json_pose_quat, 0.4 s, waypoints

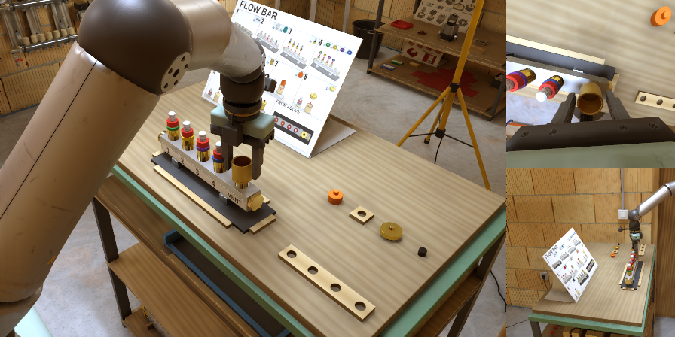R 558 124 135, 0 0 -100, 33 -94 0, 51. Base. Camera 83 -424 668, 54 59 -59, 74 -67 2
{"arm": {"position": [0.558, 0.124, 0.135], "rotation": [0.001, 0.985, 0.170, -0.001], "gripper": 0.051}, "base": [0.000, 0.000, 0.000]}

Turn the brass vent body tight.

{"arm": {"gripper": 0.002}}
